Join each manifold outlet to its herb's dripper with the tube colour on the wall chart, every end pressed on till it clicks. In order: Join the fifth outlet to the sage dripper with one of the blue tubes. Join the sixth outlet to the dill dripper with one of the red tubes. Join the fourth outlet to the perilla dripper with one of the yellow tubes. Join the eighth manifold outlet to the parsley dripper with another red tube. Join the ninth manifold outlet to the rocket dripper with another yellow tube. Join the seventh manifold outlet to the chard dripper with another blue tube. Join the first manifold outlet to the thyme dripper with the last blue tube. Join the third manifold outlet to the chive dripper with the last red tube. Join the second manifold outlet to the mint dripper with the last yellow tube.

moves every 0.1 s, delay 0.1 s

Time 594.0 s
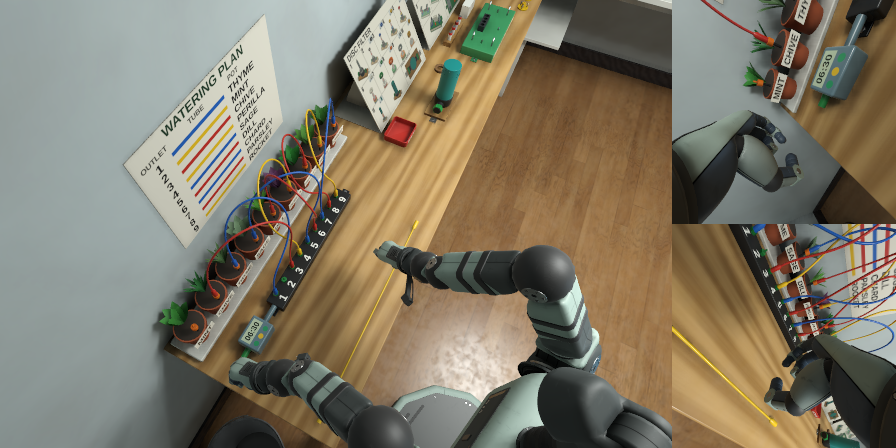C562 R541762362519594529416500555010t515523590i514556591m506536562r491534555e590660310 L454762283481594471584500445010t515477590i514444592m505464562r492466555e524666251

B457452523
B459454522
B463458520
B469465517
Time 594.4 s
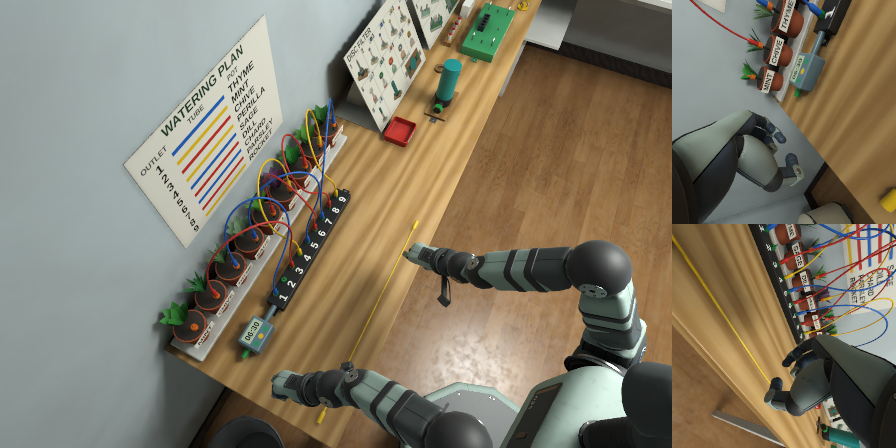C562 R560762361516594530413500549010t515523590i514556591m506536562r491534555e612660313 L478762276483594470587500451010t515477590i514444592m505464562r492466555e549667249

B476473513
B484482508
hold
hold
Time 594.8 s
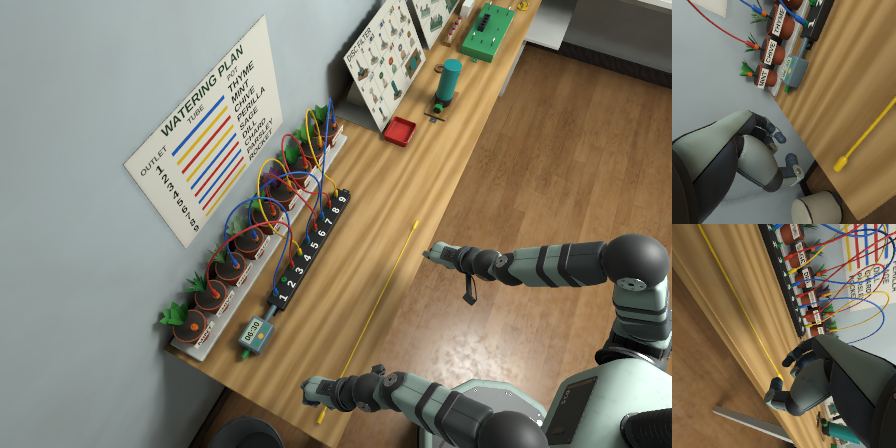C562 R572762362515594530411500545010t515523590i514556591m506536562r491534555e624660315 L493762274484594469589500454010t515477590i514444592m505464562r492466555e565667249

hold
hold
hold
hold
